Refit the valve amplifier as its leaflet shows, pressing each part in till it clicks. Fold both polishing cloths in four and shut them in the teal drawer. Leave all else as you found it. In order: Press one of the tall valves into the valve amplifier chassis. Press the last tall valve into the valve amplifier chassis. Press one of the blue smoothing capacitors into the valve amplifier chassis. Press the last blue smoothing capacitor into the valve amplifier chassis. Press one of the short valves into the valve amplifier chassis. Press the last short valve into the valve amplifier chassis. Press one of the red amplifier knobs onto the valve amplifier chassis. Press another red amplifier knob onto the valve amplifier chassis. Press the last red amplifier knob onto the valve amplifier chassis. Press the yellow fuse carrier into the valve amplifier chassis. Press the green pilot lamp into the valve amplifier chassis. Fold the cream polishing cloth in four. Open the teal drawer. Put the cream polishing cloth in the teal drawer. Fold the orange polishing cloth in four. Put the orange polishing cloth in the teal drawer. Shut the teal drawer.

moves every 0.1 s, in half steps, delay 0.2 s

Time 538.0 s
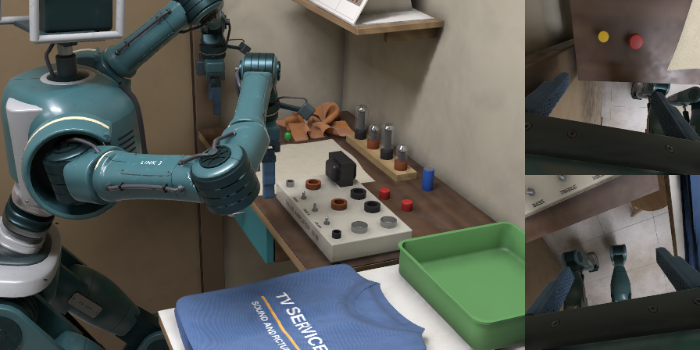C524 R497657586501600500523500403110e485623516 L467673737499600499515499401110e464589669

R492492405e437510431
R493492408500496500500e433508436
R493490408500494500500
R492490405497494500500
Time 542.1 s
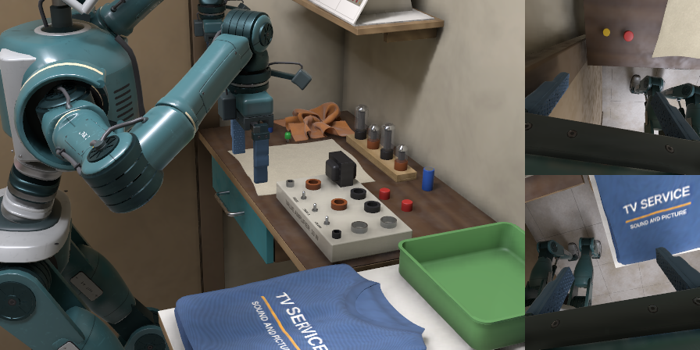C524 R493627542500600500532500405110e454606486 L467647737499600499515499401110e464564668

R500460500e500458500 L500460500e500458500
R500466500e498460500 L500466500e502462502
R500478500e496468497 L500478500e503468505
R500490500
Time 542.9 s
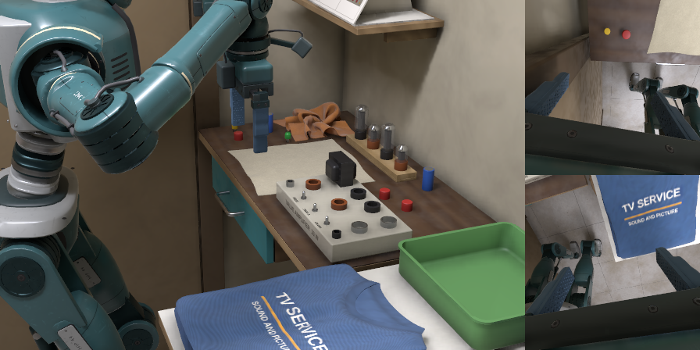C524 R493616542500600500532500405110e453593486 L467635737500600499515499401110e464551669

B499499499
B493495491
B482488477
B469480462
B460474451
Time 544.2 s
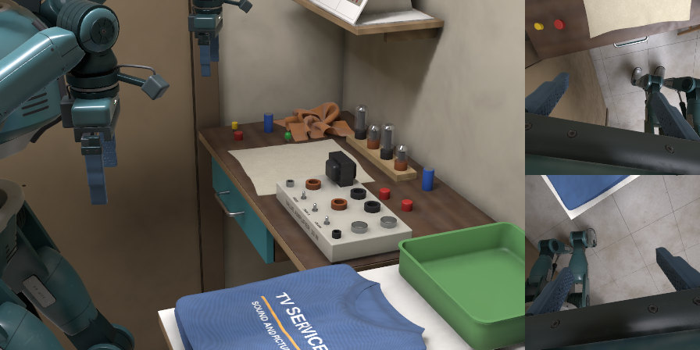C524 R443616498501600501506501400110e390593455 L467635694500600500489500401110e448551629

hold
hold
hold
hold
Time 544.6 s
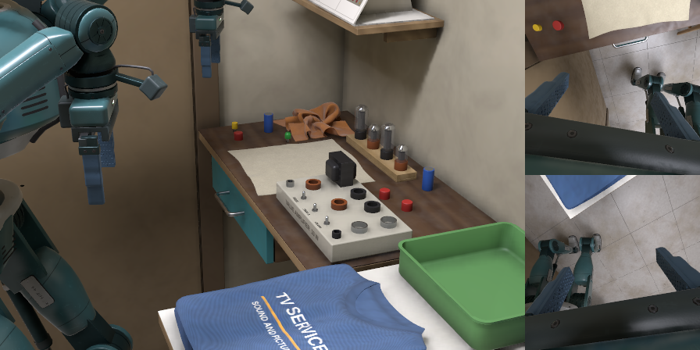C524 R444616499500600500506500400110e390593455 L468635695499600499489499401110e448551629

hold
L500502504502500500500
L501506512506502501500
L504512524512506501500
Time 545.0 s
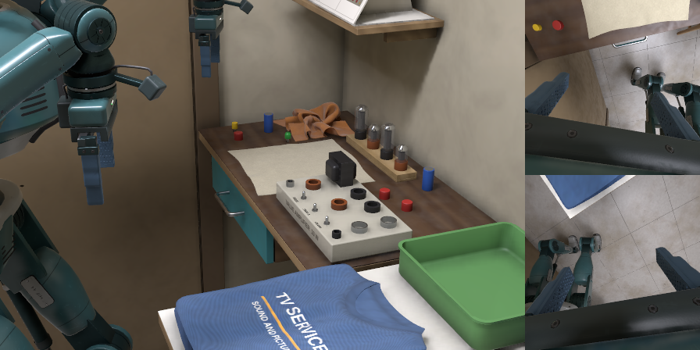C524 R444616499500600500506500400110e390593455 L468635695499600500489499401110e448551629

L507516533518508502500e510512501
L509520545524510504500e512516501
L512522555531514505500e516522500
L515522565537518504500e520528500
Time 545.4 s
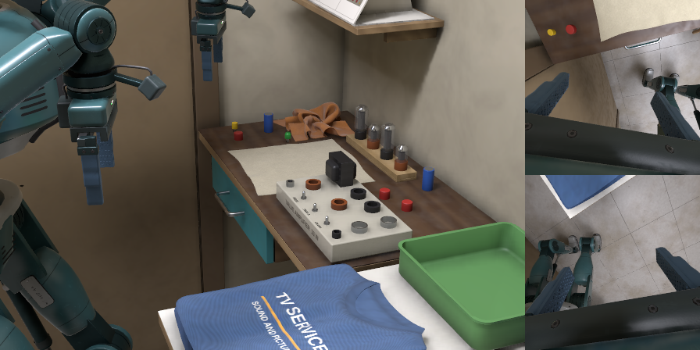C524 R443616499500600500506500400110e390593455 L469637699499600508485507401110e449553629

L517522573543520506500e522532500
L522520578545522508500e522536500
L526514580549526507500e522542502
L530508581551530509500e524546500
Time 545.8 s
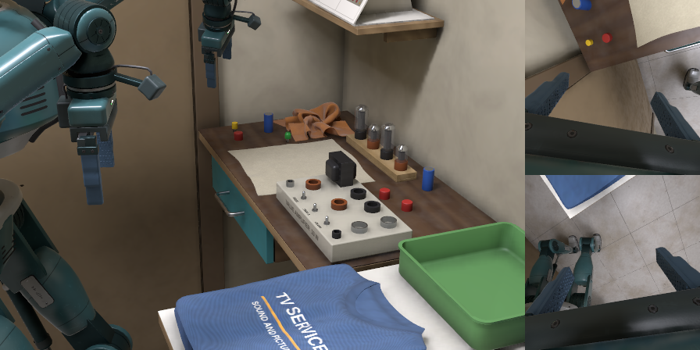C524 R443616499500600500506500400110e390593455 L472642712498594533473531409110e453559629

L534504577553532511500e524548500
L541500572555534511500e522548502
L545494564557536510500e520552500
L547488552558536512500
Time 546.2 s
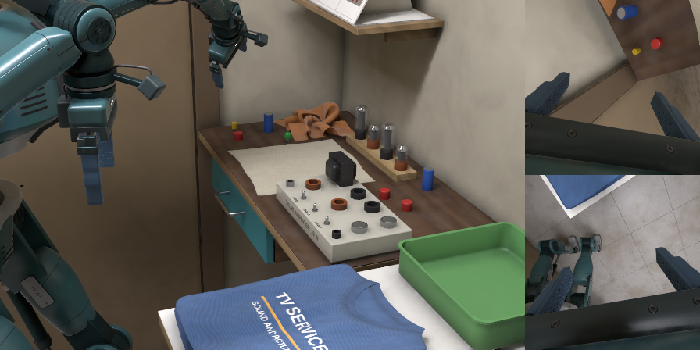C524 R443616499500600500506500400110e390593455 L478645729503577564453557433110e458568630

L550486539556536513500
L553486529556536513500e516556502
L552486517553536511500e514560501
L551488503551536509500e510554499
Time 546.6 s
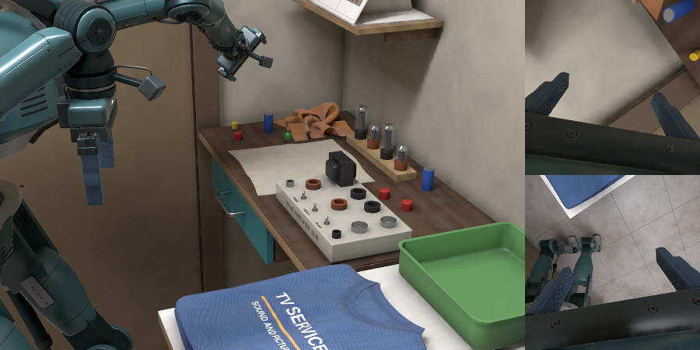C524 R444616499500600500506500400110e390593455 L490643741520543588434573480110e462579630

L546488493547532509500e509552505
L543490486543530508500e506548503
L538494480541528506500e504544504
L530496477537526506500e502538502
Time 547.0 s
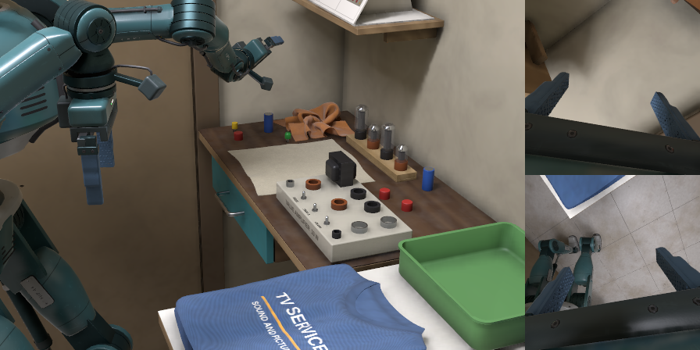C524 R444616499500600500506500400110e390593455 L500640741541512591429567523110e465590631

L526496475531522505500e502534504
L521500474524520504500e500532500
L516500478520516502500e500522502
L510500483516512500500e501516506
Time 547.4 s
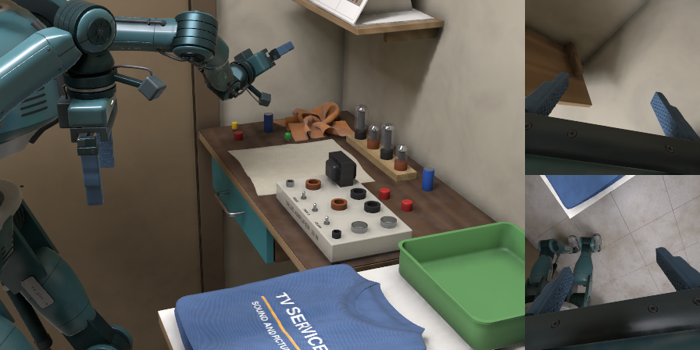C524 R443616499500600500506500400110e390593455 L506640736556493582434556550110e466599631

L507500489510508501500
L503500494
L500500498502500500500
hold
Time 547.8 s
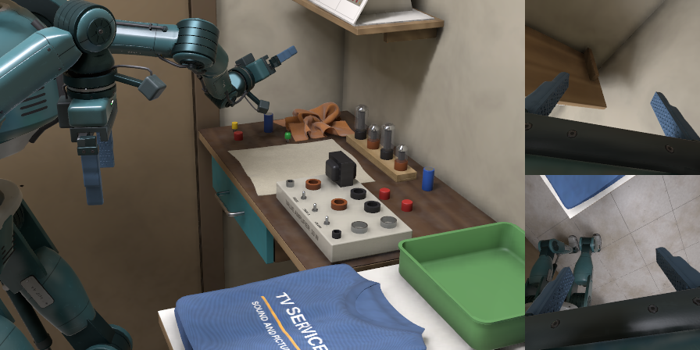C524 R443616499500600500506500400110e390593455 L508640733563485577438550560110e466603632

hold
hold
L500498500502502500500
L500494500509504505500
L498486500523508512500
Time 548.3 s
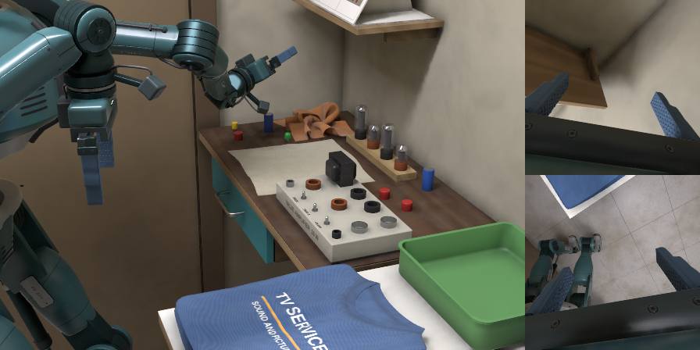C524 R443616499500600500506500400110e390593455 L508640733563485576438549561110e466603632

L498478496540514522500
L501472486555522531500
L509474467568528537500
L515482446574536541500
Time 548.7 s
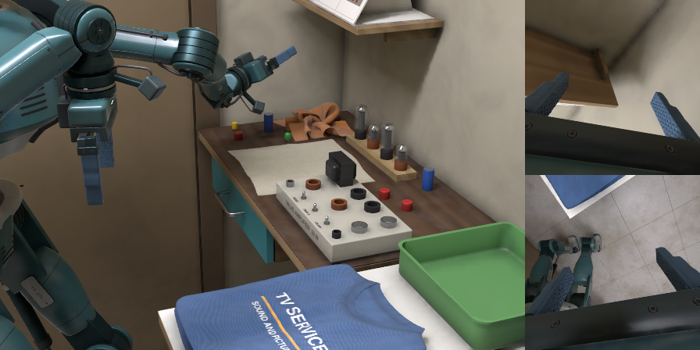C524 R443616499500600500506500400110e390593455 L508638733567480571438538569110e465608632

L517500426577544545500
L515518410577548547500e464596502
L510538400571550545500e458594500
L502548401560550540500e458580502
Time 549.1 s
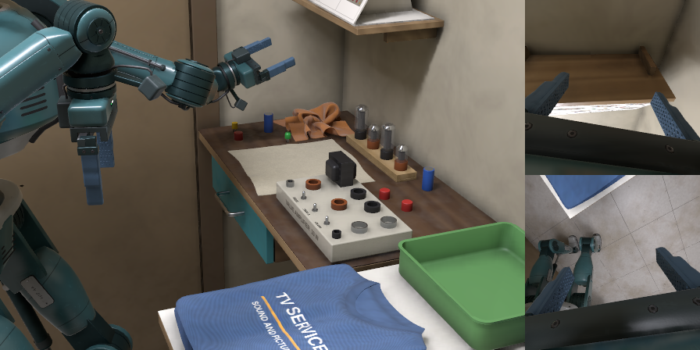C524 R443616499500600500506500400110e390593455 L510633723590474535458475587110e461625632

L495552412550546535500e460566504
L491546433537536526500
L491534455524524518500
L494516479511512509500
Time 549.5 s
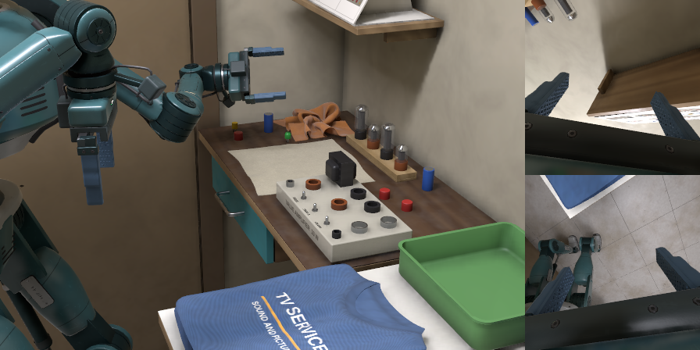C524 R443616499500600500506500400110e390593455 L510642703600496493502431572110e453642632

hold
hold
L500500502
hold
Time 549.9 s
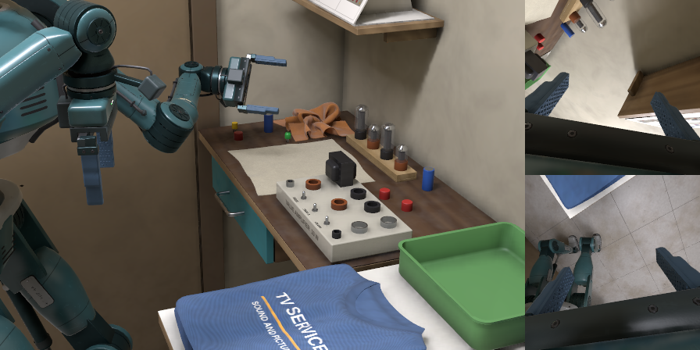C524 R443616499500600500506500400110e390593455 L509647697598506482516424563110e450646632

hold
hold
hold
L500500502
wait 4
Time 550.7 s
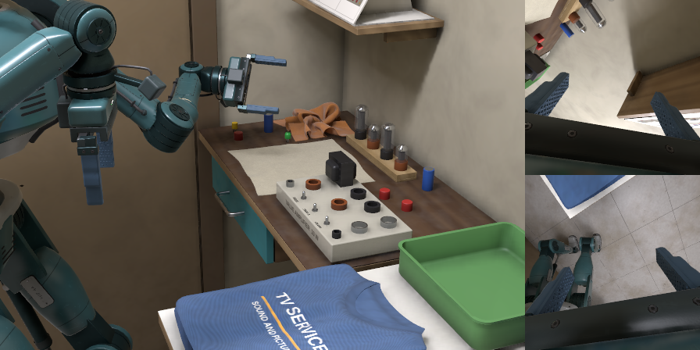C524 R443616499500600500506500400110e390593455 L509647697598506482516424563110e450646633

L498496504504500500500
L497488510508500501500
L496478519514500503500e496510519
L494470525519498504500e493516527
L491460529525498506500e489518533
L491452531531498507500e490516541
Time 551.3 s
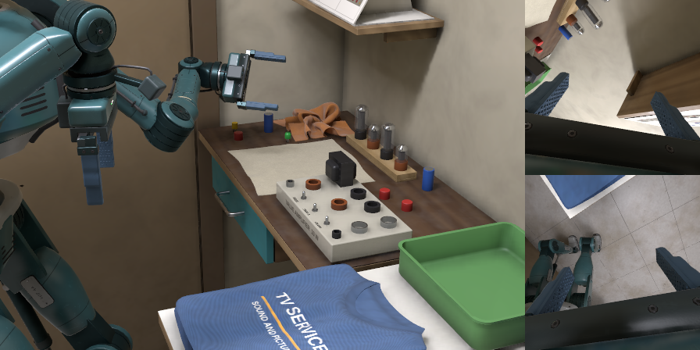C524 R443616499500600500506500400110e390593455 L509645699598507482516422560110e450647635

L491444531535498507500e487518548
L492442525539500508500e483520554
L494436517545500510500e480520558
L495436507550502513500e476518563
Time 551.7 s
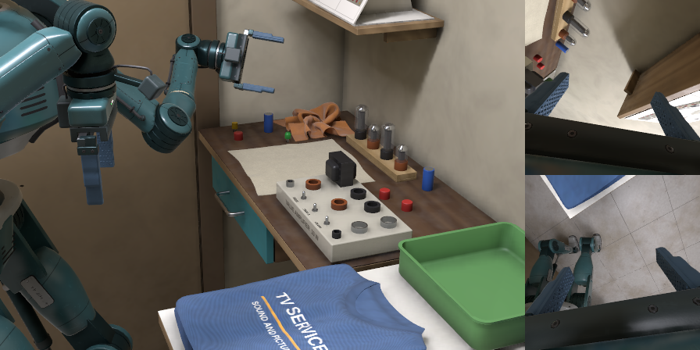C524 R443616499500600500506500400110e390593455 L507636705598514486519412544110e447651643

L499438494552504515500e473516567
L502444482554506515500e469514567
L505454467556506514500e463514568
L507466453556510516500e461510570
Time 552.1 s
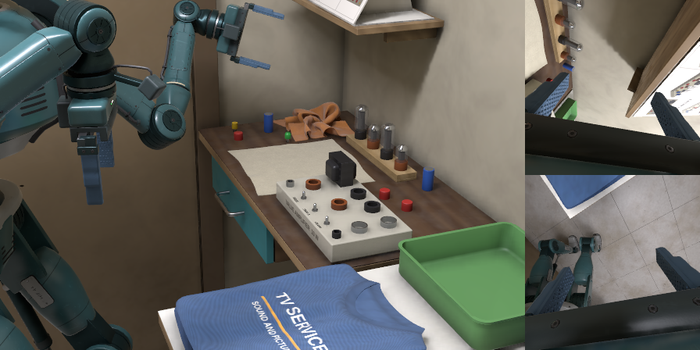C524 R443616499500600500506500400110e390593455 L506621708596528492529405508110e443655656

L510484441554512521500e459504570
L509502431555514523500e457500571
L509520425555518523500e455496569
L504538423553520523500e456494565
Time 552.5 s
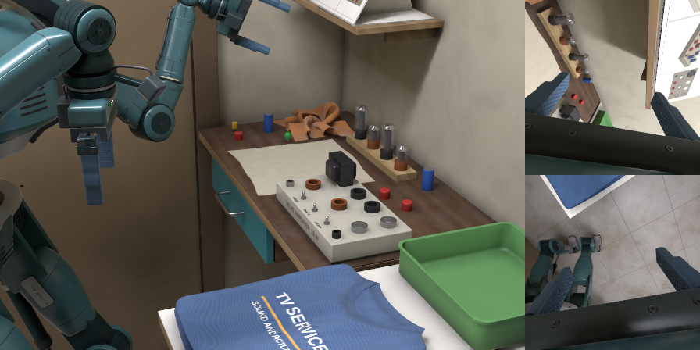C524 R443616499500600500506500400110e390593455 L508613699591541501539414468110e435657671

L496556424551520525500e456490561
L489570427547522525500e457486557
L481580434541522526500e459482552
L474588440537522526500e463480548
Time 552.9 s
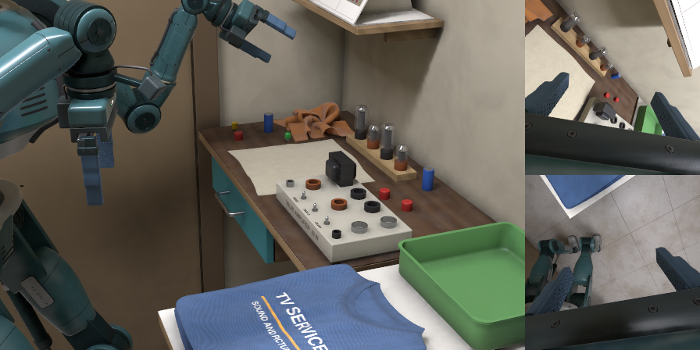C524 R443616499500600500506500400110e390593455 L509619685584553508545437437110e425655685

L467590449535520527500e466478544
L462586460531520525500e470478539
L459578470524518524500e473478533
L459570476520514520500e477480528
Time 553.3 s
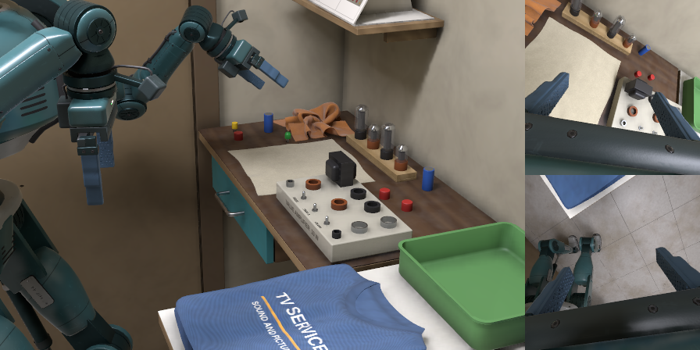C524 R443616499500600500506500400110e390593455 L504636671575565514543469415110e418651696

L462562482516512518500e482482524
L469550487514510515500e486486518
L475536492509508511500e489490513
L483522496507506507500e493492509
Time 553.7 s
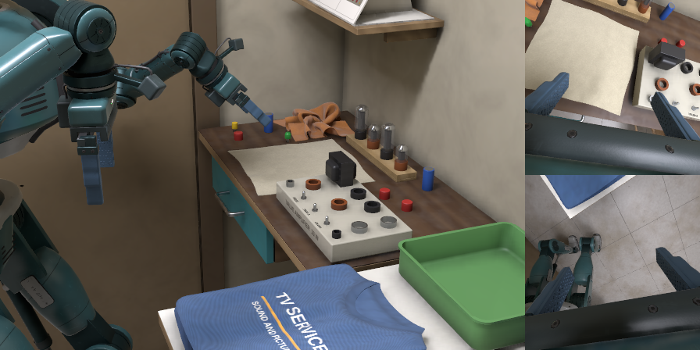C524 R443616499500600500506500400110e390593455 L496652665566573518536491407110e412647702

L492510499
L498502500
L500500500
hold
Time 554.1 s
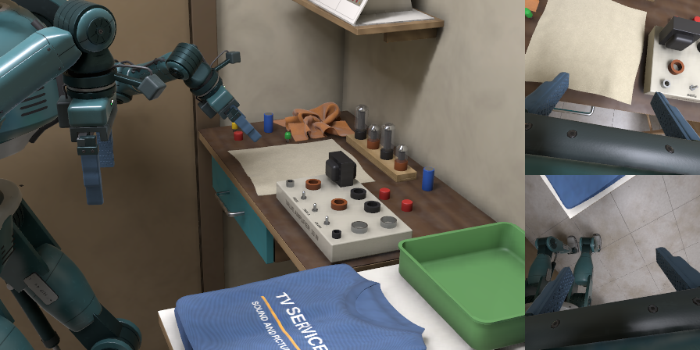C524 R443616499500600500506500400110e390593455 L491659663561576520531500405110e411645704

hold
B504502500
B512507500
B524513500
B536520500
B546525500
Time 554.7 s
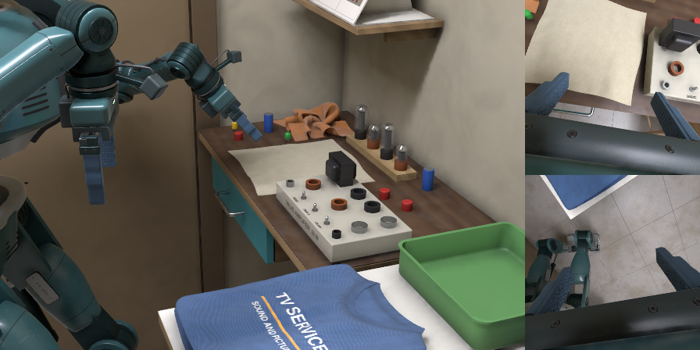C524 R445616499501600500506500400110e392593456 L493658664562576520531500405110e413645705

B553528500
B557530500
B557531501
B554530501
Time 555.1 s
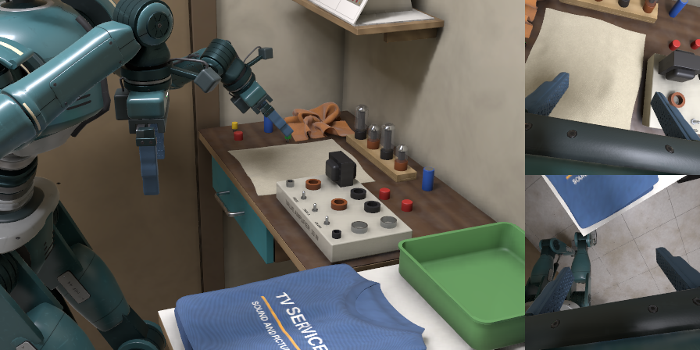C524 R461616506501600500506500400110e411593463 L508659670561576520531500405110e432645712

B549527500
B542522500
B531516500
B519510500
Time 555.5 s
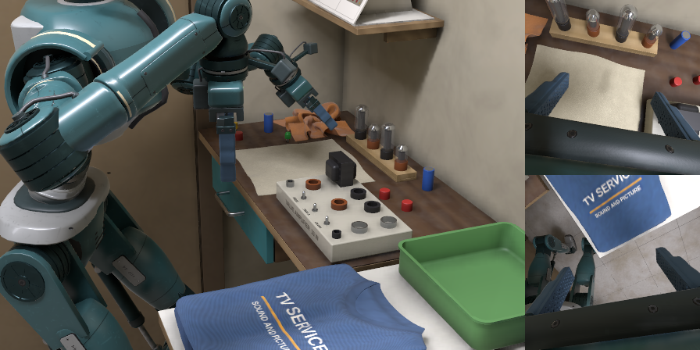C524 R489616517500600500506500400110e435593473 L536659682561577520531500405110e456645722

B507504500
hold
hold
hold
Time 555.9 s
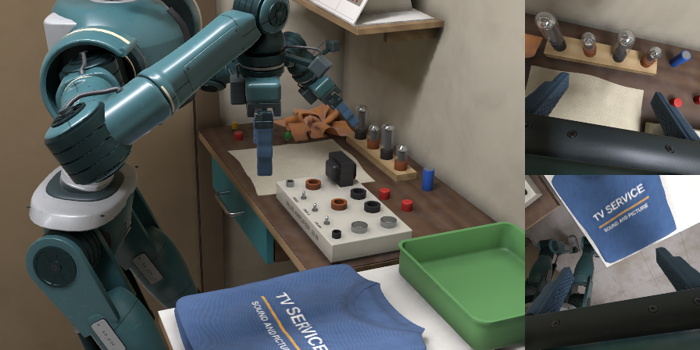C524 R499616521500600500506500400110e445593477 L546659686561577520531500405110e466645726

hold
hold
hold
E503499
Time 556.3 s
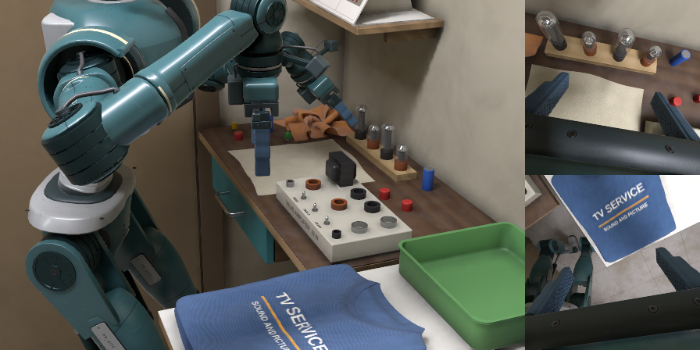C524 R498616521500600500506500400110e445593477 L545659685561576520531500405110e465645726

E519493
E548482
E584469
E614458
E634451
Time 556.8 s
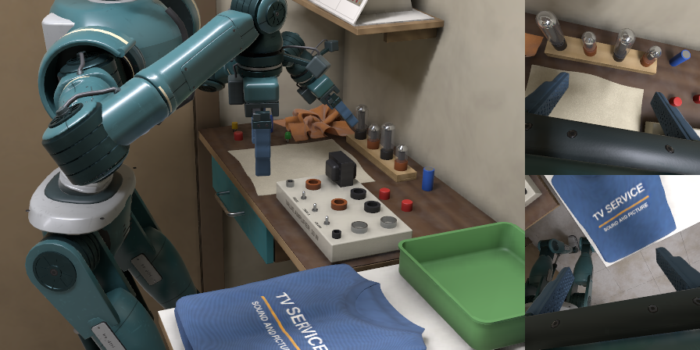C524 R498616521500600500506500400110e445593477 L545659685561576520531500405110e465645726

E638449
E627453
E602462
E567476
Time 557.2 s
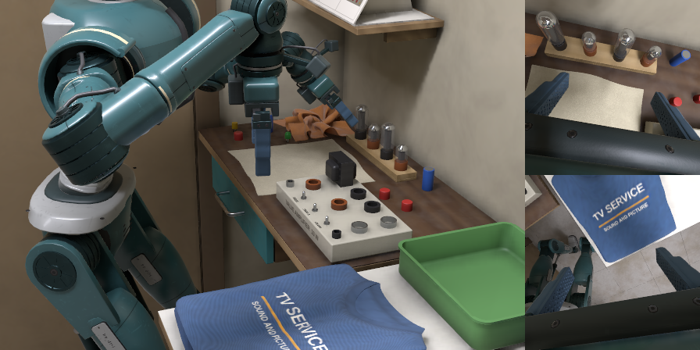C524 R498616521500600500506500400110e445593477 L545659685561576520531500405110e465645726

hold
hold
hold
hold
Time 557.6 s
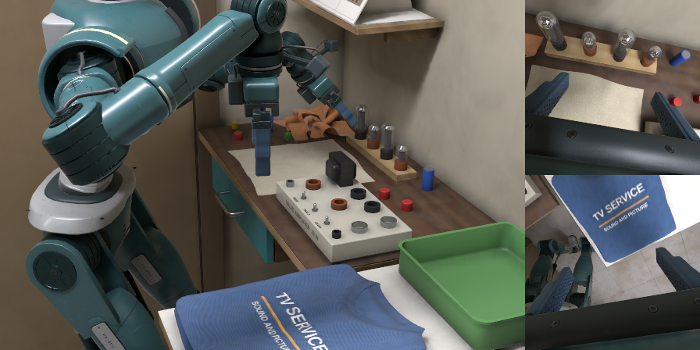C524 R498616521500600500506500400110e445593477 L545659685561576520531500405110e465645726

hold
hold
L513508502500500500491
L529516506500500500474
L548526509
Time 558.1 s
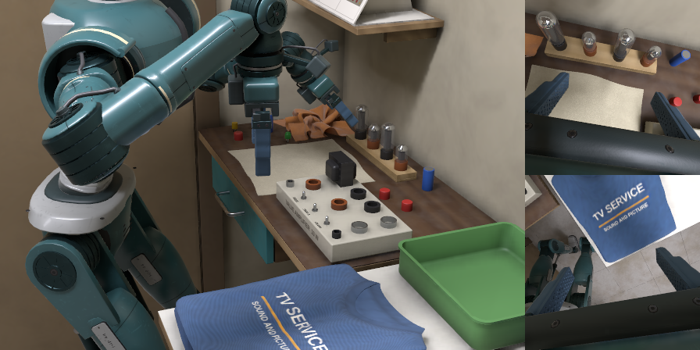C524 R498616521500600500506500400110e445593477 L545659685561576520531500405110e465645726

L560532511500498500469
L564534513
L564534513500500500478
L552528511500500500500
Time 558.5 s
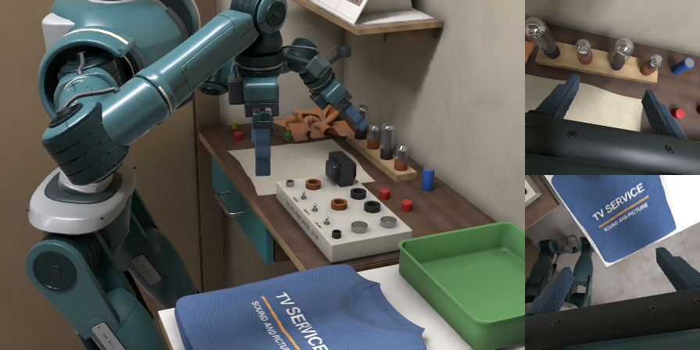C524 R498616521500600500506500400110e445593477 L554664687561577520532500405080e468647723

L538520507
L521510503
hold
hold
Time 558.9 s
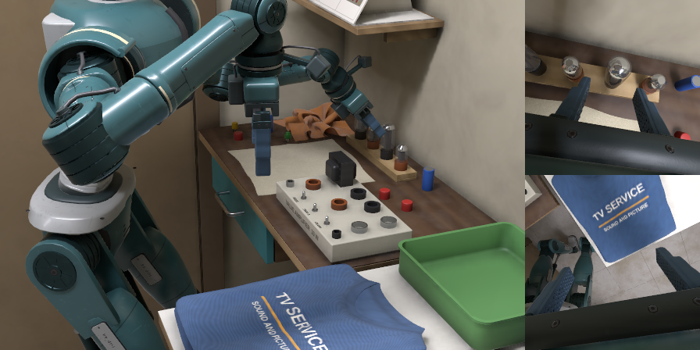C524 R498616521500600500506500400110e445593477 L565670689561577521532500405058e473649719

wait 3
L499500498
hold
L499500498
hold
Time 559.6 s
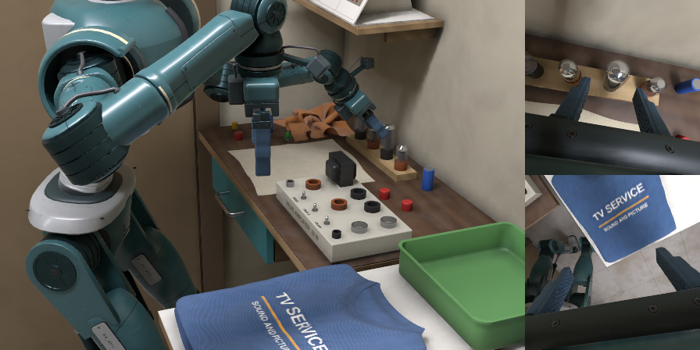C524 R498616521500600500506500400110e445593477 L566670689561577521532500405058e473649719

hold
L507508502
L514518504
L522528507
L529534509500500500497
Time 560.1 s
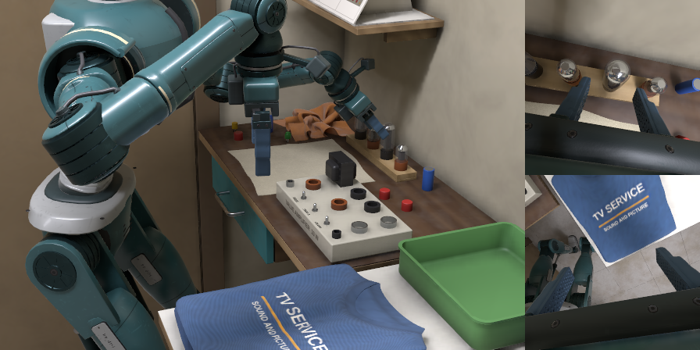C524 R498616521500600500506500400110e445593477 L567671689561577521532500405058e473650718

L532538509
L532536509
L525530507
L518522505
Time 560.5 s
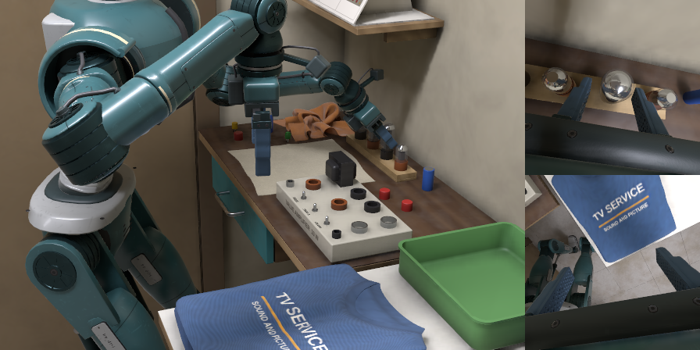C524 R498616521500600500506500400110e445593477 L572677691561577521532500405055e475651716

L510512502
hold
hold
hold
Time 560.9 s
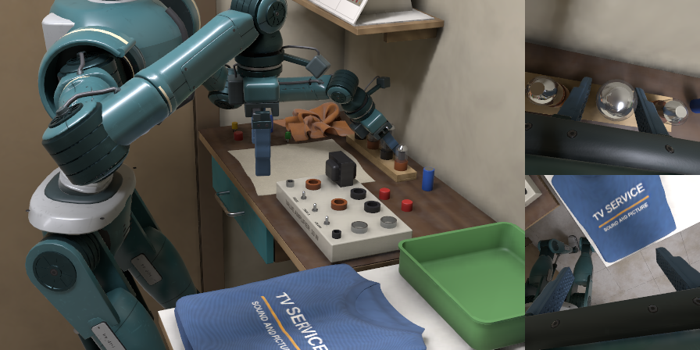C524 R498616521500600500506500400110e445593477 L577682692561577521532500405055e477652714

L498500501500500500460
L498500501500500500460
L500500500500500500460
L500500500500500500460
L500500500500500500466
